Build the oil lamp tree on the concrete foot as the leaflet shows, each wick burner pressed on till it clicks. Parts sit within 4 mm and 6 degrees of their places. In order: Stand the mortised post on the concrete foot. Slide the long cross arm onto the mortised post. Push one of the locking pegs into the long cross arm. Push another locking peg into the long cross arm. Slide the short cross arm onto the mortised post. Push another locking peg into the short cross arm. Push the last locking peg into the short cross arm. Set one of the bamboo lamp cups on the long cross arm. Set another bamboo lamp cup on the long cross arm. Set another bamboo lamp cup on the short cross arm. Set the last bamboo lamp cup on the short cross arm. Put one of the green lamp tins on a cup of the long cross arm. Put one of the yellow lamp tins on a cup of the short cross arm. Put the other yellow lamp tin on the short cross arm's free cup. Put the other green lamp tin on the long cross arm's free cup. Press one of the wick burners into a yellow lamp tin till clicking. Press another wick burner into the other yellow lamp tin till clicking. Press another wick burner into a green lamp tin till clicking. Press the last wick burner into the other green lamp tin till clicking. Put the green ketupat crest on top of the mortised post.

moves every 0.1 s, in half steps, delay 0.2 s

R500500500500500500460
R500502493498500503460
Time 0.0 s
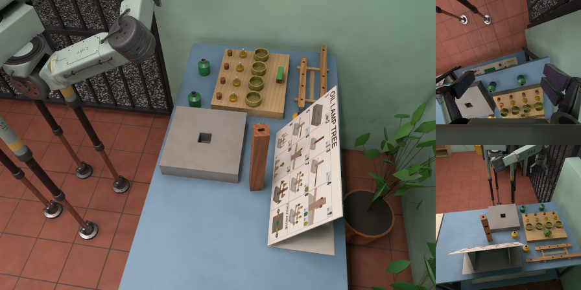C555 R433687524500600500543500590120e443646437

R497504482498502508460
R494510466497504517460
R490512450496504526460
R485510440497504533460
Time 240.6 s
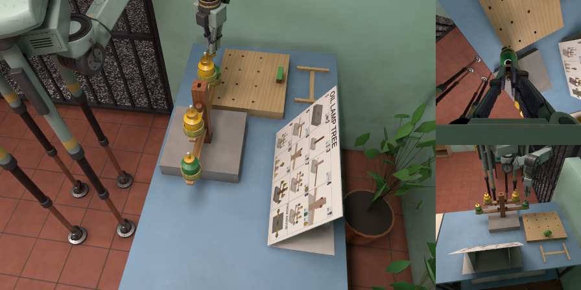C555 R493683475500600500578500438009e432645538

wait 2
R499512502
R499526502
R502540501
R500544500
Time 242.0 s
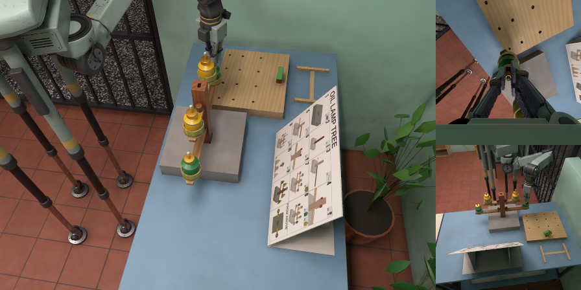C555 R494697476500600499578500437009e432651541

R501518510495500501500
R501524505495500501500
R501528503
R499534502497500501500
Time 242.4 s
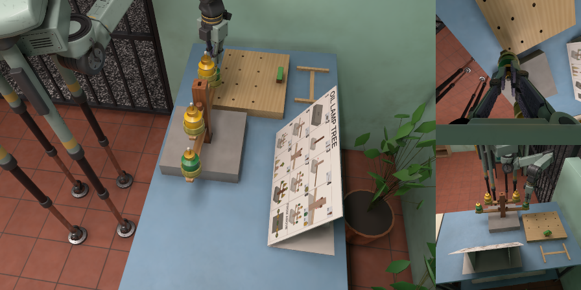C555 R494699478499600494578497437009e431654543

R500538500
R502538501499500502500
hold
R500532500
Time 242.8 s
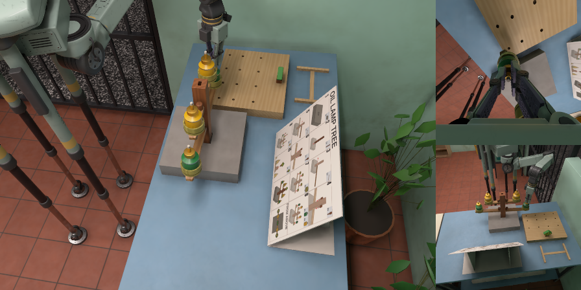C555 R494701478499600491578495438009e430657544

R499520497503500502500
R499506497504500500500
R500496496507500500500
R499486495507500500500e510488492
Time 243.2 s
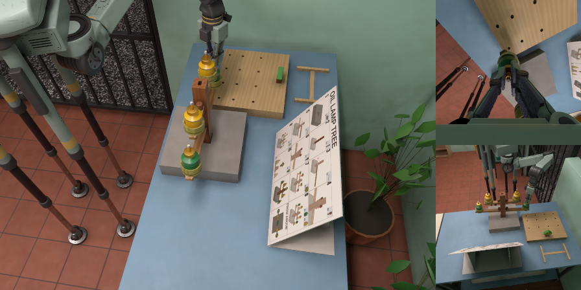C555 R494702478499600491578495438009e430657544

R498484492507500500500
R499486490507500500500
R499488490507500500500
R500490493505500499500
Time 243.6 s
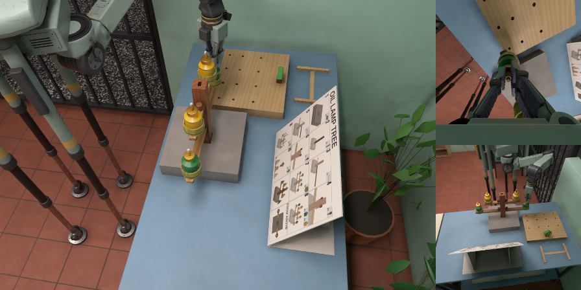C555 R494699477499600496578498438009e431654542

R499490497
R500490500
R500492500
R500492500
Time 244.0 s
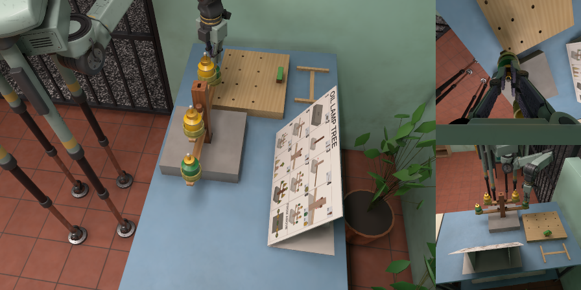C555 R494696476500600500578500437009e433651540

hold
hold
hold
hold
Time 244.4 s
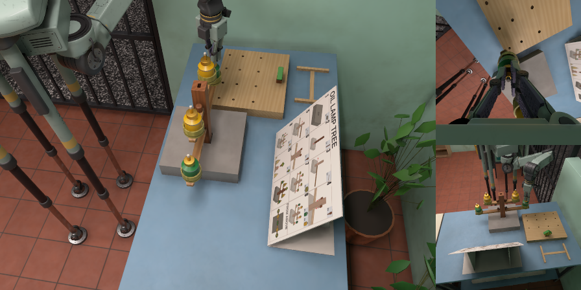C555 R494695476500600499578500437009e432650540

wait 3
R500506500
R499510502499500502500
R499510502
R499508502499500502513
R500506500
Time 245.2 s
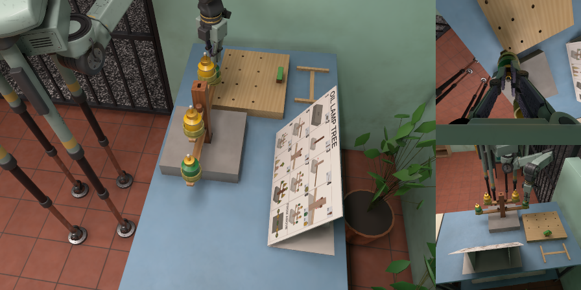C555 R493696476499600499578500437009e432651541

hold
hold
hold
hold
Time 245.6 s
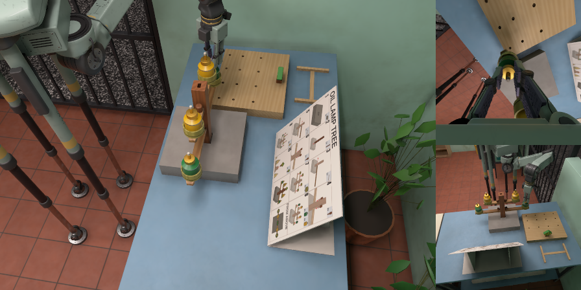C555 R493697476498600499578500437022e433652541

R500486500
R502472501
R502466501
R503472502500498500516
R519486507500496500500
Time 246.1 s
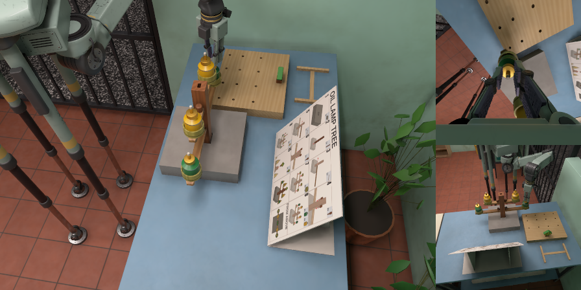C555 R494694476499600499578500437022e432650540

R542502516500492500500
R567516524500486500500
R585526530500482500500
R596530534501480498500
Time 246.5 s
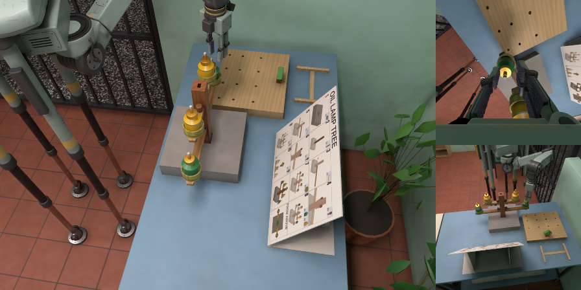C555 R498691478499600499580500440037e434649538

R602534535501478498500
R602536535501478498500
R600536536502478497500e554530465
R603540538502478497500
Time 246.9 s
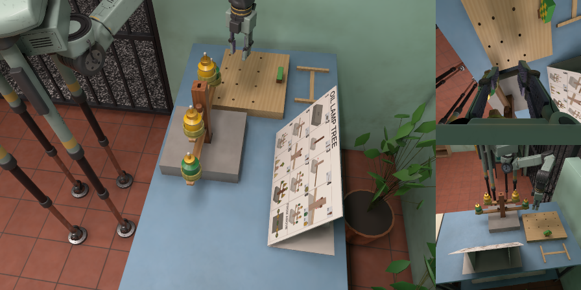C555 R516696484498600498587501451038e444652533

R602544535502478497500
R597548532502478497500
R589554530502478497500
R566556523502482497500
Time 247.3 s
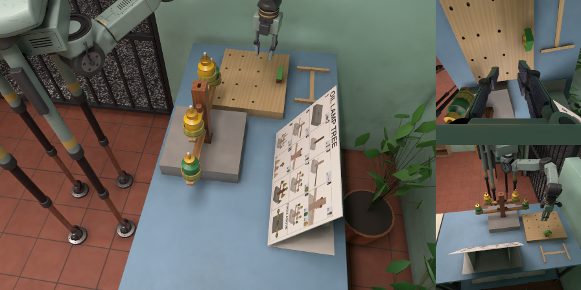C555 R540705493499600499595501468038e457658523

R540554515504488498500
R519540507502494497500
R506524501
R499512502
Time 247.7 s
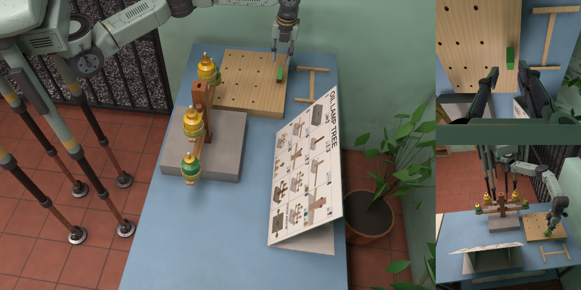C555 R555717498499600499598501480038e466665512

R500504500500500500500
hold
hold
hold
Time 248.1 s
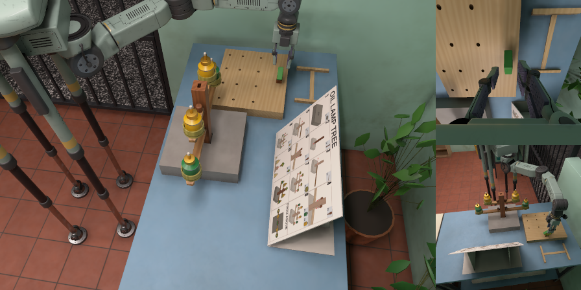C555 R555720498500600500598500481038e466667513

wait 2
R500512500
R498526499500498500500
R500544500
R500554500
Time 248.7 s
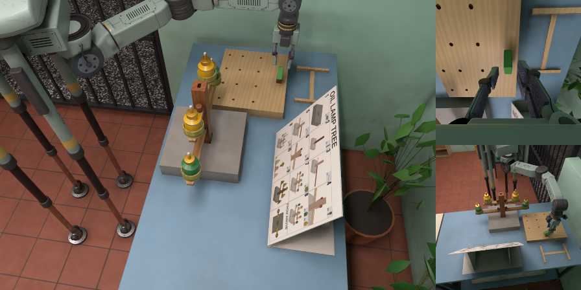C555 R555721498500600500598500481038e466667513

R500554500503500499500
R499548502
R500532500
R500520500
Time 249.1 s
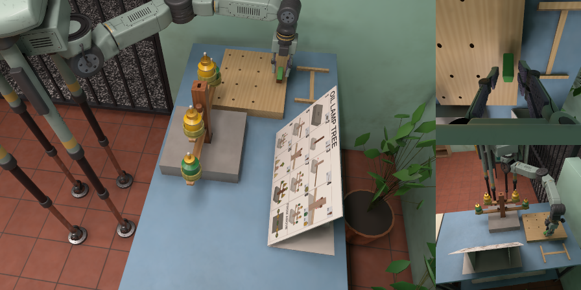C555 R555732498500600501598500482038e466672514

hold
hold
R499500502500500500477
hold
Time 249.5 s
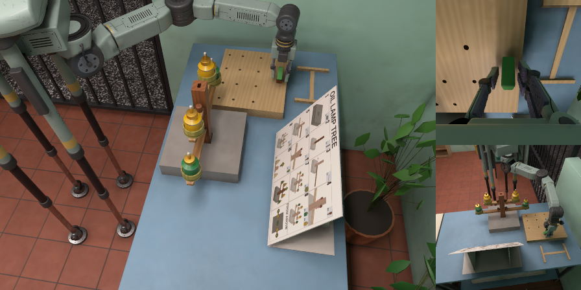C555 R555737498500600501598500482038e466675515

R500500500
hold
hold
hold
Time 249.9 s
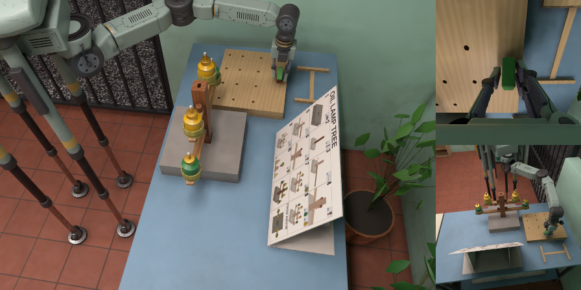C555 R555737498500600501598500482026e466674515

hold
hold
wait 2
R500486500
R500468500
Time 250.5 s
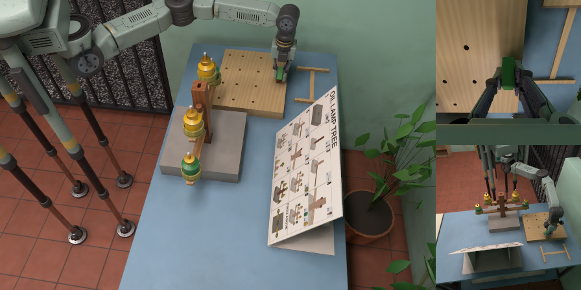C555 R555737498500600501598500482019e466674515

R498450499
R494436494
R482422480
R468412467499498502500
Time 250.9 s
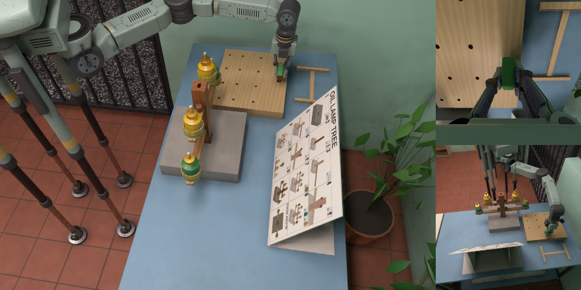C555 R555731498500600501598500482019e466671515

R456414457
R447420448
R442428442
R439434438
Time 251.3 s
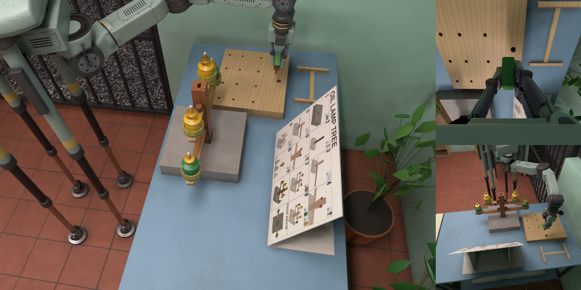C555 R549713492501600501599500483019e462661517

R437436437
R437438434499498502500
R437442434
R435442433
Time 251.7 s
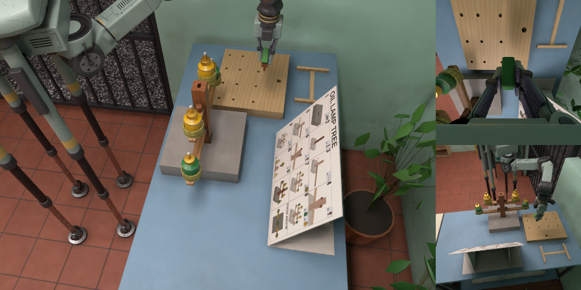C555 R536697478501600501599500483019e457652520

R435442433
R435442433
R433442432e490468485
R435442433499498502500e494474483
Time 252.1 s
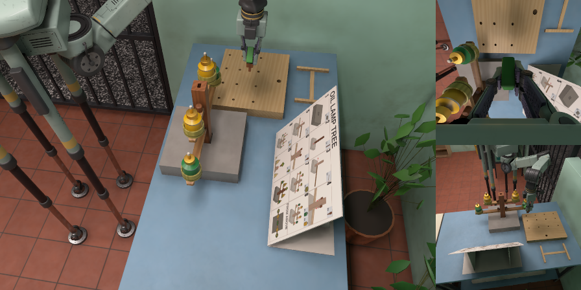C555 R522685464501600501599500484019e453643519

R435442433e508488479
R435442433e510488476
R435444433e502474469
R432446431e495464465
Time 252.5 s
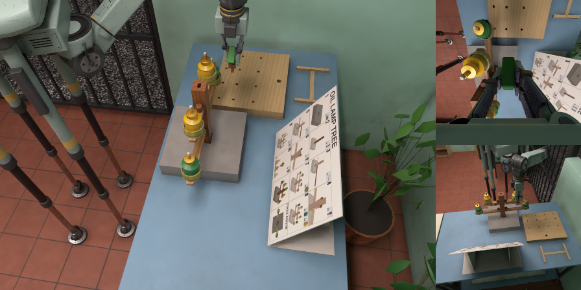C555 R509673451501600501599500485019e452637515

R433452432e497466466
R438462435e503478467
R454486452499498502500e509494477
R470508468e507502488
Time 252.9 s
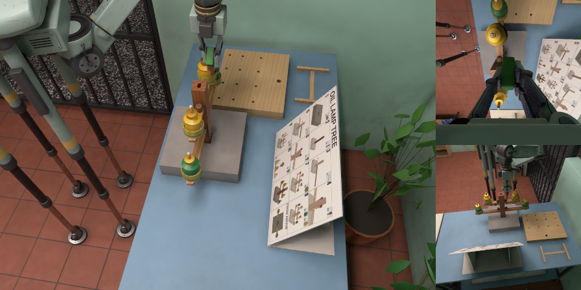C555 R493660435500600501599500485019e451630508

R484518484e505506499
R496518495
R500510500
hold
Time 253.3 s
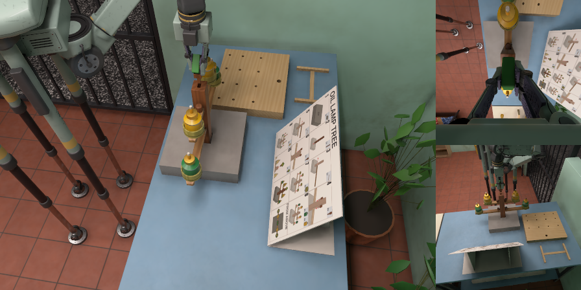C555 R485660427500600501599500486019e453630505

R500500500
hold
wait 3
R500506500
R499514502
